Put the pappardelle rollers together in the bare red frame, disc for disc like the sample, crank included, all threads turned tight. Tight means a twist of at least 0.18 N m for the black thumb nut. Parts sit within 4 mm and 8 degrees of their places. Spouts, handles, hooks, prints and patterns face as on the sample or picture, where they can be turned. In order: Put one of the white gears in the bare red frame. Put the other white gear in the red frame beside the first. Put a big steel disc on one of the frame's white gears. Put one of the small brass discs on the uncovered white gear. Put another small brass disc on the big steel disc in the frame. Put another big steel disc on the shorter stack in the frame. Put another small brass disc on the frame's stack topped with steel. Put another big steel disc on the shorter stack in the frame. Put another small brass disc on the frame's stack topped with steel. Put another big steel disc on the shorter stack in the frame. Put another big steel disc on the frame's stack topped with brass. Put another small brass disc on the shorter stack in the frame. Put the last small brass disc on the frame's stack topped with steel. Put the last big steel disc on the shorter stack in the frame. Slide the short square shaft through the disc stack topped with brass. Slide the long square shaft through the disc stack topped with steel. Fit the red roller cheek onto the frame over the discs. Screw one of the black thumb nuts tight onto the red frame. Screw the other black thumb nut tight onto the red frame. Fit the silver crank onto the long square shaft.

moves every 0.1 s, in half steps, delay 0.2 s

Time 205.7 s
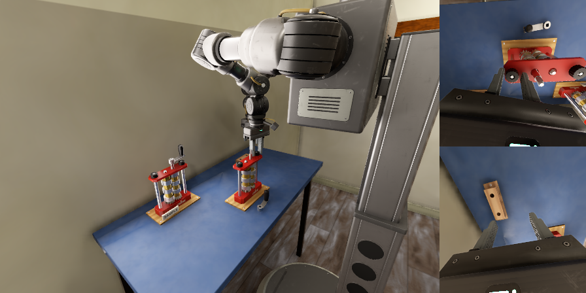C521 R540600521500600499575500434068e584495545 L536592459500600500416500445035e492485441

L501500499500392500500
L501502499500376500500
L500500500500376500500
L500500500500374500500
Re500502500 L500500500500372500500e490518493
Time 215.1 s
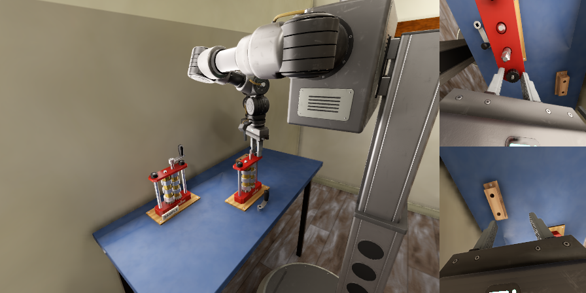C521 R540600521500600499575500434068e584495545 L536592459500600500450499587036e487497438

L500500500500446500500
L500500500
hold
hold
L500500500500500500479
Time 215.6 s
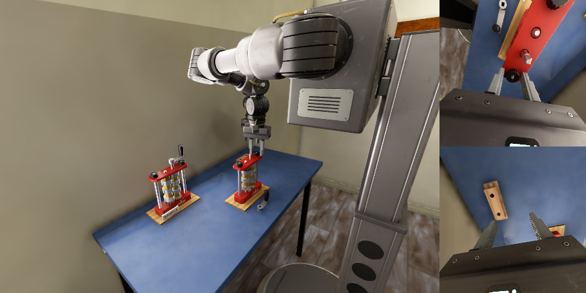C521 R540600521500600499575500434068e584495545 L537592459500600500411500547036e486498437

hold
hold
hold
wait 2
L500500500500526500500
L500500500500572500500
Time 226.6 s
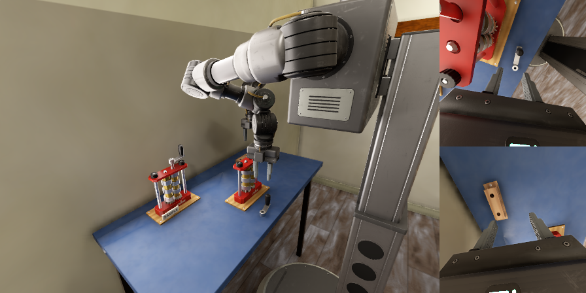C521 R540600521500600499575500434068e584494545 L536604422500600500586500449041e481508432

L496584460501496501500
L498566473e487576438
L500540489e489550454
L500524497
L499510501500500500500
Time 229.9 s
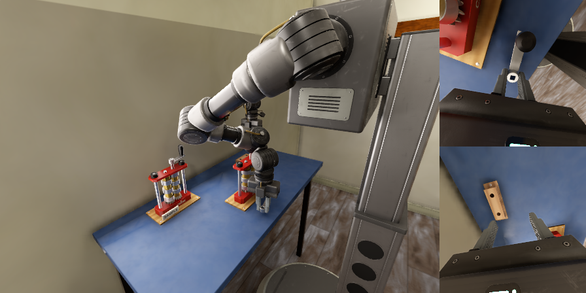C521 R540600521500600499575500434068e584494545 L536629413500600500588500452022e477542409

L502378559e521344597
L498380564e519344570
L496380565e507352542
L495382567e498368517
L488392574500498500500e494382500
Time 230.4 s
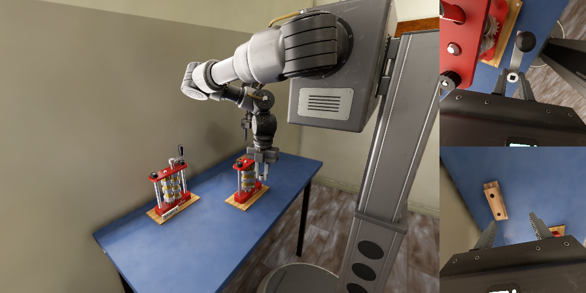C521 R540600521500600499575500434068e584494545 L536600426500600500587500451022e481510431

L478404584500494500500e488398486
L471432586500492500500e487428482
L468466574500490500500e487464485
L473496552500492500500e491494492
L484510526e493508496
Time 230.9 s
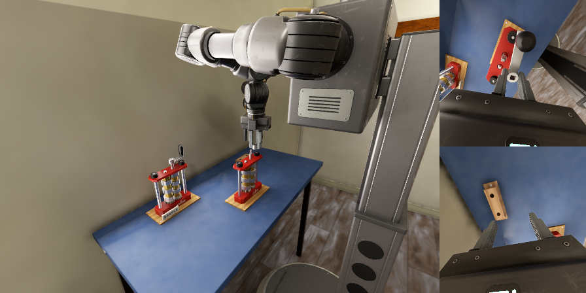C521 R540600521500600499575500434068e584494545 L532577445500600500589500454022e479482431

L496512507e497510500
L500508500e497506500
Le501502501
hold
hold
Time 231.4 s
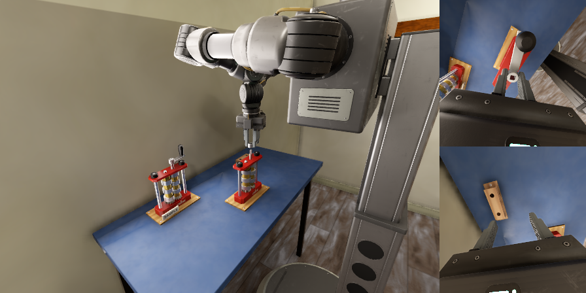C521 R540600521500600499575500434068e584494545 L529579450500600500590500456022e478482431

L500498500501500499500
hold
hold
hold
L501502499
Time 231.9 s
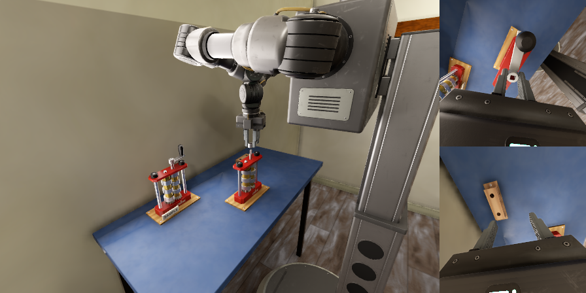C521 R540600521500600499575500434068e584494545 L529578450500600500590500456022e478482430

L503504500
L503508500
L500512500
L500514500
L500514500
L500514500
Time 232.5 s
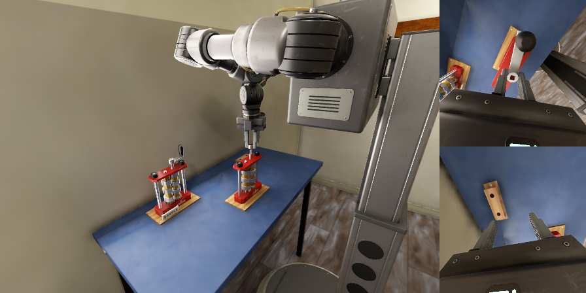C521 R540600521500600499575500434068e584494545 L529580450500600500590500456022e478484431

L500514500
L500514500
L500516500
L500516500
L501516499
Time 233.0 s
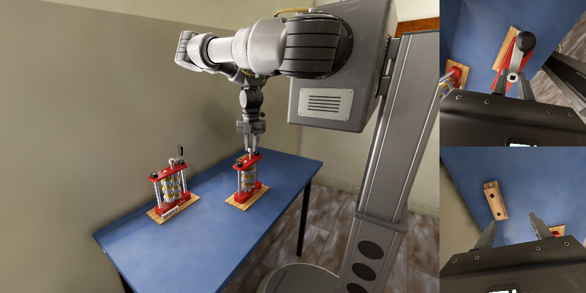C521 R540600521500600499575500434068e584494545 L529584451500600500590500456022e478487431

L501514499
L500512500
hold
hold
hold
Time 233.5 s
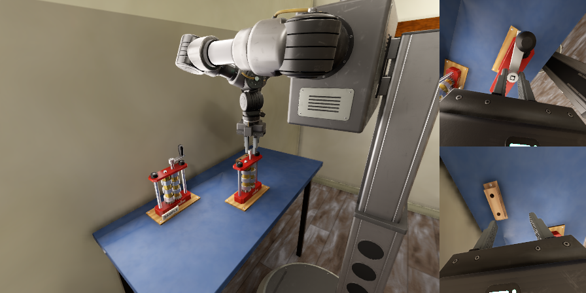C521 R540600521500600499575500434068e584494545 L529586451500600500590500456022e479489431

L499512499500500500518
hold
hold
L500510500
hold
hold
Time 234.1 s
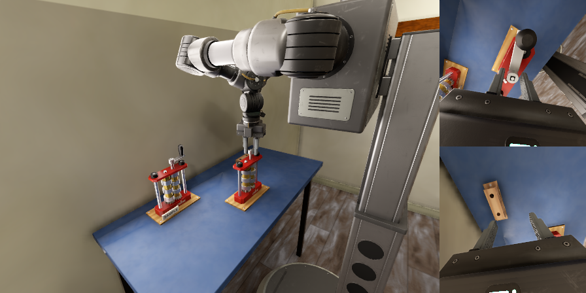C521 R540600521500600499575500434068e584494545 L529587450500600500590500456040e479490431

L501496499
L501484499
L497470497
L487458490500494500500
L475454477500484500500
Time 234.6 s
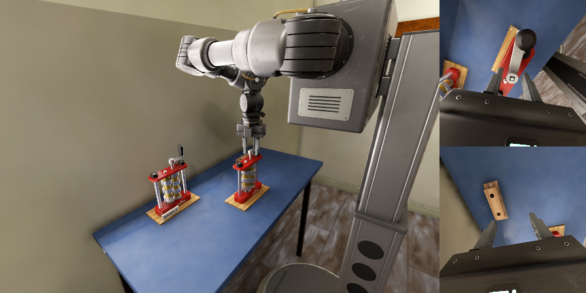C521 R540600521500600499575500434068e584494545 L529587450500600500590500456040e479490431

L451458456500470500500
L432466438500460500500
L417470425500452500500e426468403
L411470419500448500500e430466390
L409470419499446499500e437466377
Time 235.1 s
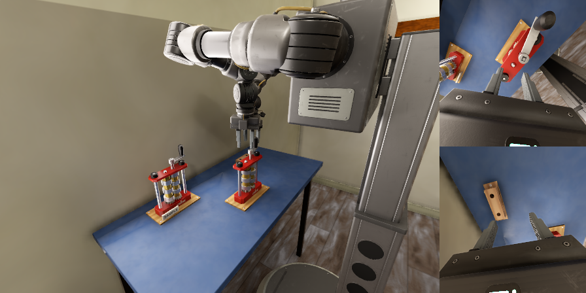C521 R540600521500600499575500434068e584494545 L520576443500600500596500473040e470481421

L411470419497446500500
L413470420497448500500
L417472425500450500500
L430478437500458500500
L448484451499470501500
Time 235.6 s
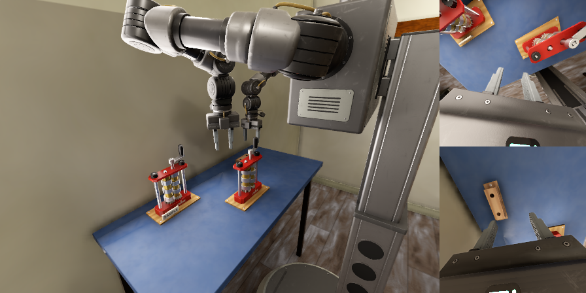C521 R540600521500600499575500434068e584494545 L498569423500600500598500519040e454473390

L468490470499482501500
L483494486499488501500
L493496496
hold
hold
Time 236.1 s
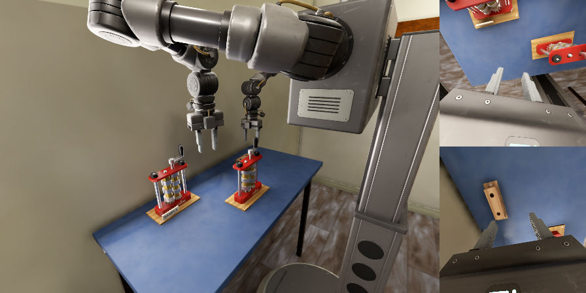C521 R540600521500600499575500434068e584494545 L486565412500600500590500543040e450472370

hold
hold
hold
hold
L500500500
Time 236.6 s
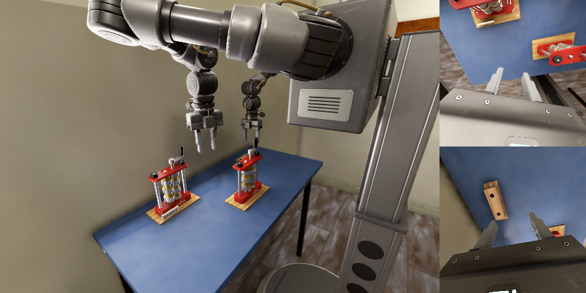C521 R540600521500600499575500434068e584494545 L486565412500600500590500543040e450471369

hold
hold
hold
hold
hold
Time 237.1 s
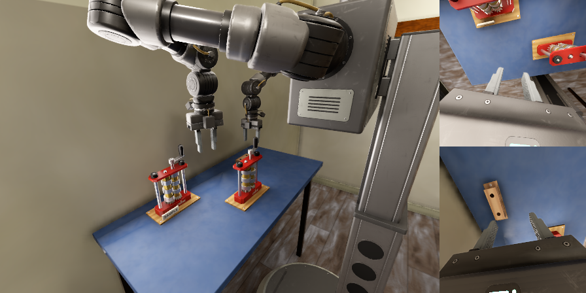C521 R540600521500600499575500434068e584494545 L486565412500600500590500543040e450471369

hold
hold
hold
hold
hold
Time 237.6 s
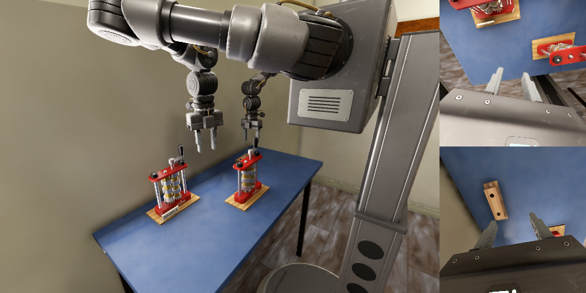C521 R540600521500600499575500434068e584494545 L486565412500600500590500543040e450471369

done
